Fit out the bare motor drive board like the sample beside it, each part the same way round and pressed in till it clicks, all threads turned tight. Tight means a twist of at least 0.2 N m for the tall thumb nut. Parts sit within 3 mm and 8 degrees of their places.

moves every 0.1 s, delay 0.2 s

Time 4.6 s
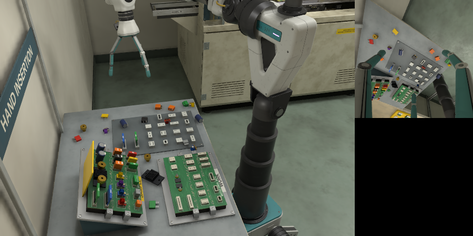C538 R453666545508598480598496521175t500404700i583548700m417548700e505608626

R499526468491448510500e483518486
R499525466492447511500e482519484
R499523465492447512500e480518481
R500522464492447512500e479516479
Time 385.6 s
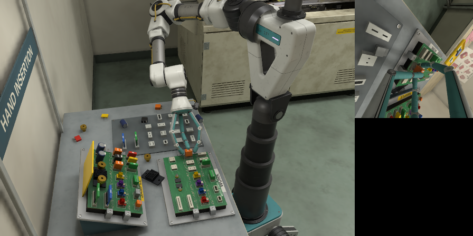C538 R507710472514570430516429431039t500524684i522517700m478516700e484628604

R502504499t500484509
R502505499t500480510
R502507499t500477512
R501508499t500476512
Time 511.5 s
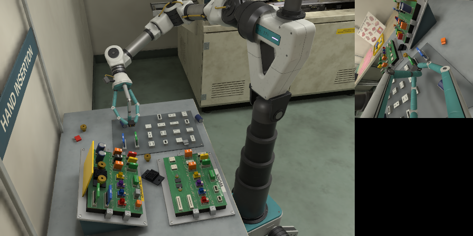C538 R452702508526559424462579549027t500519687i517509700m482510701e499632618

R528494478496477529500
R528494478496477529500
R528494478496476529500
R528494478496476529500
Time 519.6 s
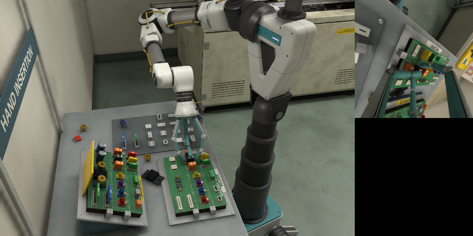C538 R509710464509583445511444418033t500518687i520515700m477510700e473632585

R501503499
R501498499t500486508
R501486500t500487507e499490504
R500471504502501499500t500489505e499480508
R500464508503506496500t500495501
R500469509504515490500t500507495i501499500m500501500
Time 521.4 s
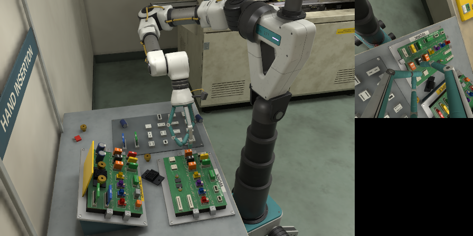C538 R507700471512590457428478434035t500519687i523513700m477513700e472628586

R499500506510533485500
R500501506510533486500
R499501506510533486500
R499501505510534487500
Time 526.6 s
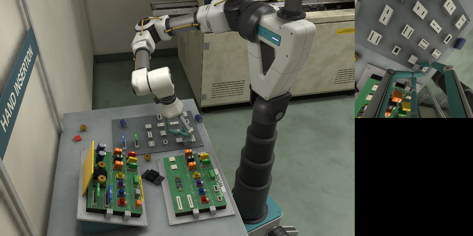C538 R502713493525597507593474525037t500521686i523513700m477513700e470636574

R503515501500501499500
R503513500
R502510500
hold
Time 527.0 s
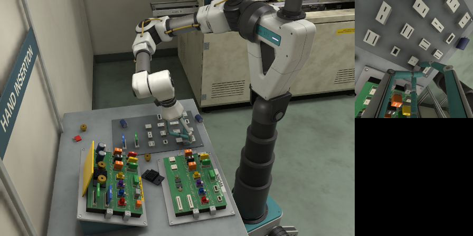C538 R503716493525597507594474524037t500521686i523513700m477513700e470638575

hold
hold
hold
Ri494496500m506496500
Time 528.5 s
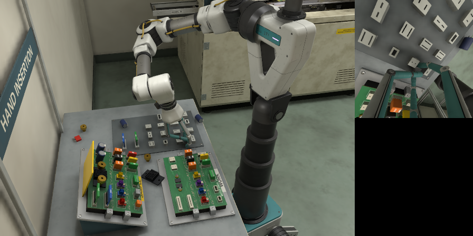C538 R503719493526596506593473523026t500521686i516509700m484509700e471639575

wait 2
R501496500
R501492500
R501488499
R501487499e498492503
Re498492503
hold
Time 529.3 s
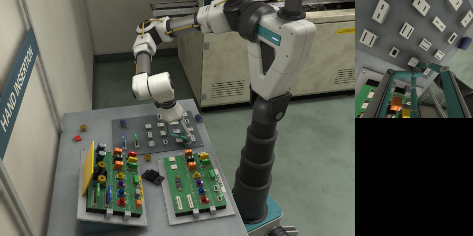C538 R503718493526596506594473523026t500521686i516509701m484509701e471639575

R502497500
hold
hold
hold
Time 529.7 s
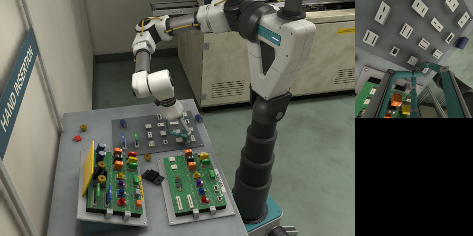C538 R503716493526596506594473523026t500521686i516509701m484509701e470637575

hold
R501499499
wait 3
R501481499
R499465500500501501500
R487454500500508502500
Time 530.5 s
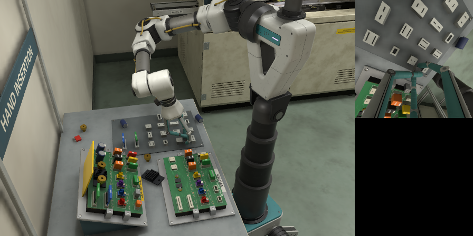C538 R503715493526596506593473523026t500521686i516509701m484509701e470637575

R474457501501517504500
R459470501502526505500
R450484501503532506500
R444494501502535506500
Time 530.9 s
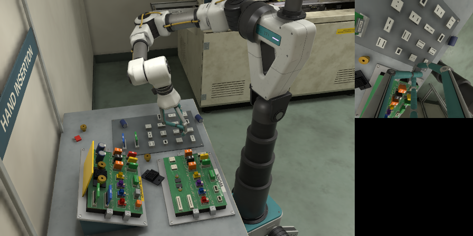C538 R498703493524597504596476513026t500521686i516509701m484509701e469632577

R442499501502536506500
R442500501501537505500
R442500501501537505500
R442500501500537504500
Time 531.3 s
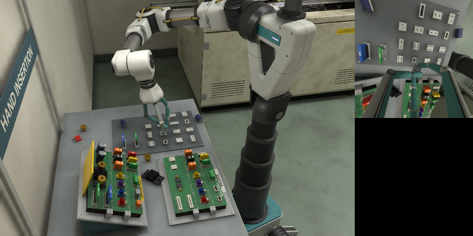C538 R482701492519598499596481481026t500521686i516509701m484509701e470628582

R442500501499537504500
R442500502499537503500
R442500502498537503500e501496504
R442500502498537502500e500496502
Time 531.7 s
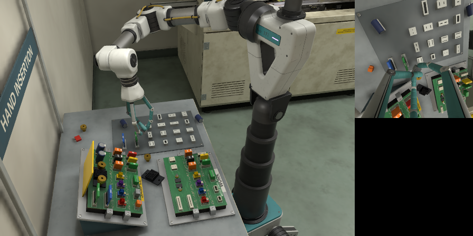C538 R460701492513599492578485439026t500521686i516509701m484509701e471627584

R442500501497537502500
R442500501496537501500
R442500501496536501500
R442501501495536500500
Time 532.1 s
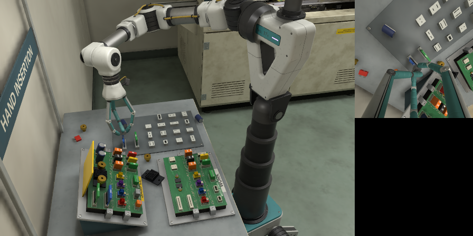C538 R441702492506599486548484413026t500521686i516509701m484509701e471626585

R442501501495536500500
R443505501494537499500
R446512502494535499500
R459527501495526499500
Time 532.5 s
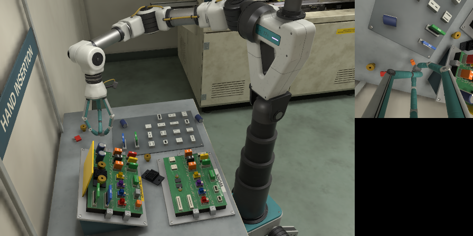C538 R421702492500598479510479403026t500521686i516509701m484509701e470627582

R475540500497516500500
R489546500499508500500
R497541500
R501528500
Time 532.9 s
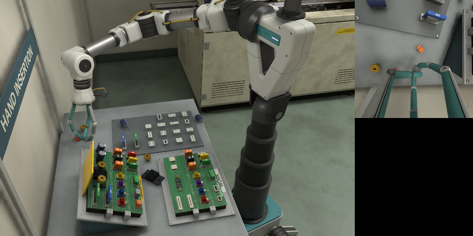C538 R408711492496597475482475405026t500521686i516509701m484509701e469630578

R502515500
hold
hold
hold
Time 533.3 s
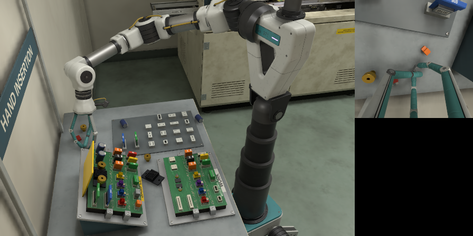C538 R407721492495597475480475405026t500521686i516509701m484509701e470635576

Ri506503500m494504500
Rm495503500
Ri505503499m495503499
Ri505503499m495502500
Ri502502499m497501500
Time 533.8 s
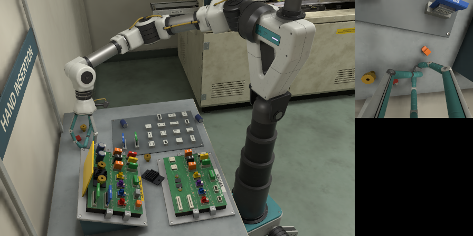C538 R407721492495597475480475405031t500521686i520511701m481511700e470635576

Ri501501500m498501500
hold
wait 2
R502485501500498502500
R503474501502495505500
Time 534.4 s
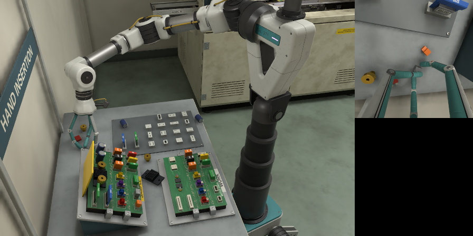C538 R407721492495597475481475405037t500521686i523513700m477513700e470635576

R505472500505488511500
R507481498508482516500
R508490496511477519500
R508495495514474521500
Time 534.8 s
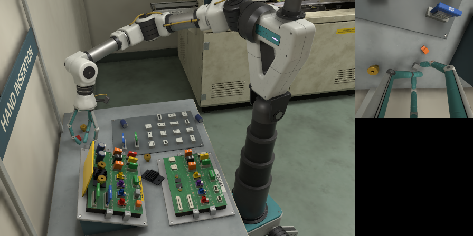C538 R408715493490597477489476403037t500521686i523513700m477513700e470633578

R509496495516474521500
R509496495517474521500e497489500
R509496495518474520500
R508497495519474519500
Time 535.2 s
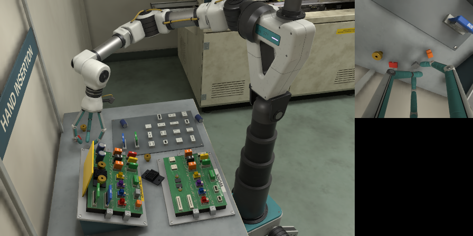C538 R409713492473595486520491402037t500521686i523513700m477513700e470629580

R508497494520475518500
R508498494522476518500
R509498494523476518500
R508498494524477517500
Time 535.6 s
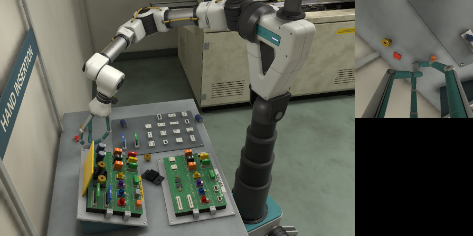C538 R410712491456590495546518413037t500521686i523513700m477513700e468626578

R508498495525478516500e492494479
R508498495525480515500e492495477
R507498495525481514500
R507498495524483513500
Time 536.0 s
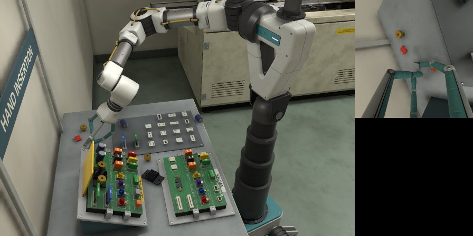C538 R411712490440580504560548436037t500521686i523513700m477513700e466625572

R506498496523485511500
R506498496522487510500
R506499497521488509500
R504500497519490508500
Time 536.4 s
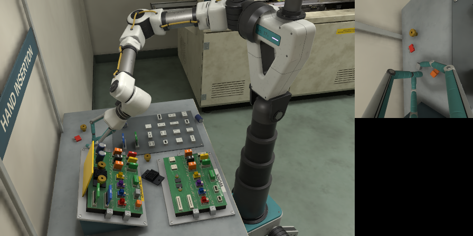C538 R412711489428568510561570463037t500521686i523513700m477513700e464624564

R501505498515492506500
R498510499511495505500
R497509501
hold
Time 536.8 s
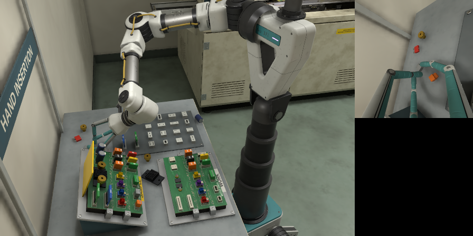C538 R412711489421560515558580485037t500521686i523513700m477513700e463625557

R500501500
hold
hold
Rt500496502i496498500m504498499
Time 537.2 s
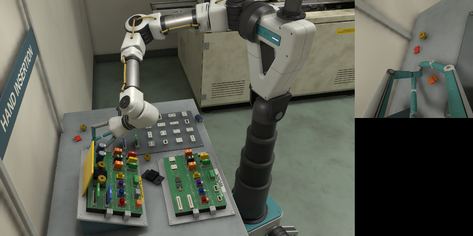C538 R411713489420557516556582489037t500521686i523513700m477513700e463626555

hold
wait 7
R499503499
R497508499
R495512499500501500500
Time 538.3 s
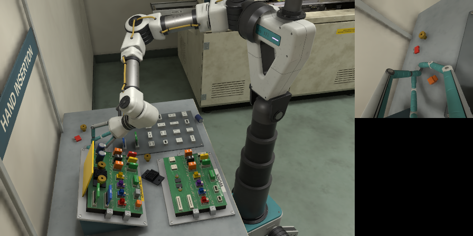C538 R411713489420557516556582489029t500518688i520511700m480511699e463627555

R495512500e500504493
R496510500500501500500e500503495
R497507500
R498504500
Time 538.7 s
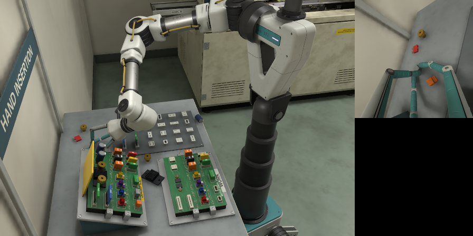C538 R409716489420557516556582488029t500518688i520511700m480511699e463628554

hold
hold
hold
hold
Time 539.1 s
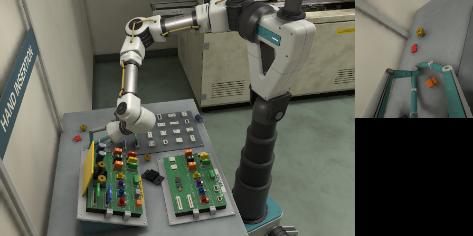C538 R408719489420557517556582488029t500518688i520511700m480511699e463629553

Ri494497500m505497501
hold
Ri494497500m505497500
Ri495497500m506497499
Ri493496499m508497499
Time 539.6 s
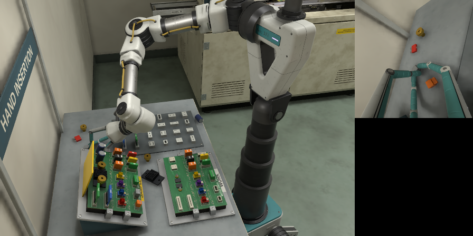C538 R408719489420557517556582488023t500518688i515509700m484509700e463629553

Ri492496498
Ri490496497m509498498
Ri489498497m512498497
Ri488500497m513499497
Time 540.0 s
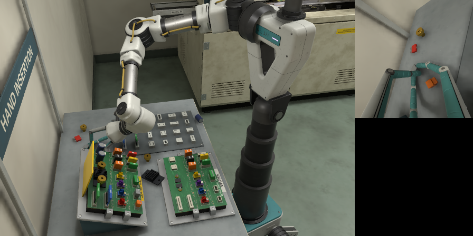C538 R408719489420557517556582488020t500518688i514506700m485507701e463629553

Ri487502497m513500497
hold
hold
R501495499
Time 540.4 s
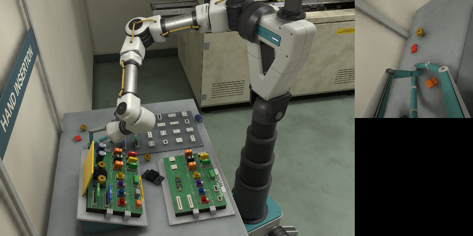C538 R408719489420557517556582488021t500518688i514507701m485508701e463629553

R501491499
R501487499
R502487500
R502490500
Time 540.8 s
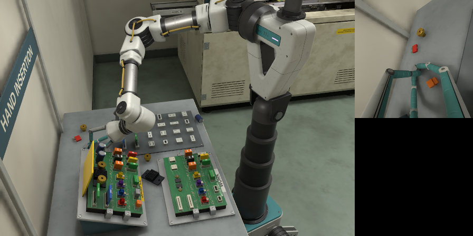C538 R408718489420558517556582488021t500518688i513508701m485509701e463628553

hold
R501497499
R501498499
hold
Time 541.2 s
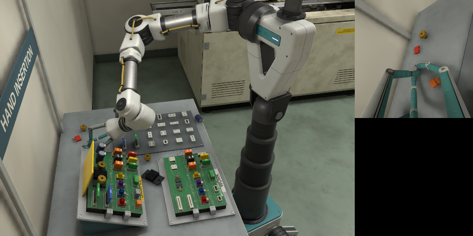C538 R408715489420557517556582488021t500518688i513508701m485509701e463627554

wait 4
R502481500
R504464499500500499500
R519451498500500494500
R537451495501499488500
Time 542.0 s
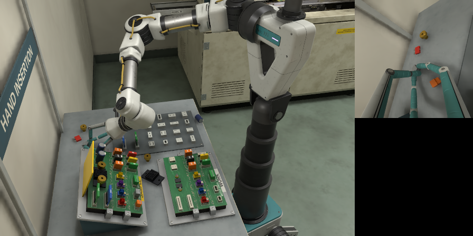C538 R408713489420558517556582488021t500518688i513508701m485509701e463626554

R557461489501498481500e498475507
R570474484502498476500
R576483480502497473500
R578487476502496472500
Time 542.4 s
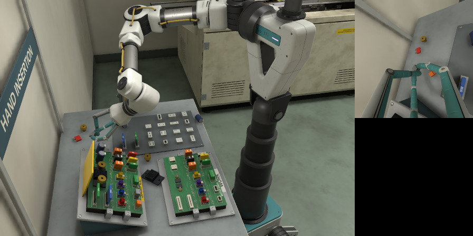C538 R420699487428568516567573489021t500518688i514508701m485509701e462618558

R578489473501496471500
R578490471500496471500
R577490468500496471500e498505478
R575490466499495471500e499507476
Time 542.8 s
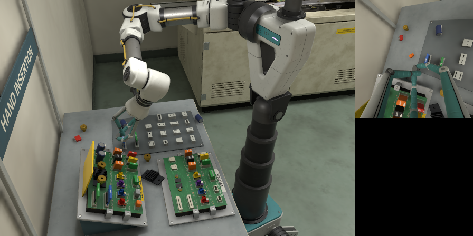C538 R446697480451586515586550494021t500517688i513508701m485509701e461616555

R573491463499495471500
R572491460498495471500
R570492458498495471500
R569492456497495471500
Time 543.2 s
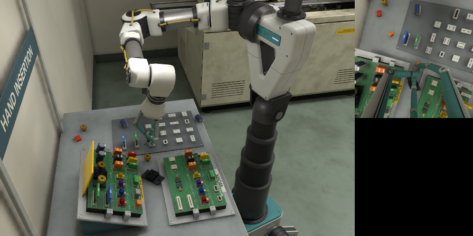C538 R472695470480597513598521498021t500517688i513508701m485509701e461618546

R567493454497495471500
R566493452496495471500
R564494449496495471500
R563495447495495472500
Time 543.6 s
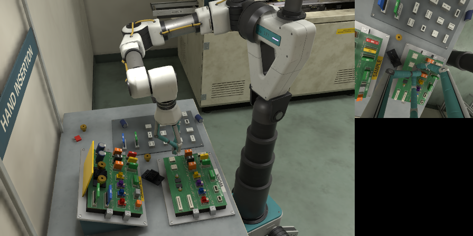C538 R496693456510599510599489504021t500517688i513508701m485509701e462625534

R561499445494495473500
R556506446494496474500
R541523458495497481500
R525538472497499488500
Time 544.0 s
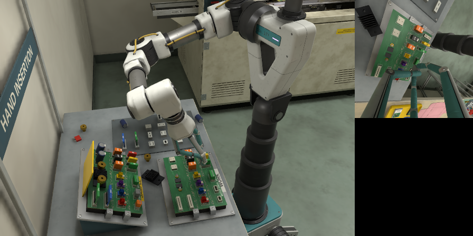C538 R517691439540591507591460511021t500517688i513508701m485509701e467634521

R512544486
R505540495499500498500
R502527499
hold
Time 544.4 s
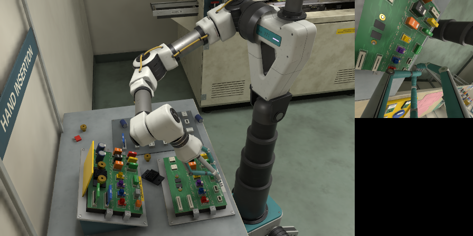C538 R527702429552585506584447514021t500517688i513508701m485509701e474644513

R501505500
hold
hold
hold
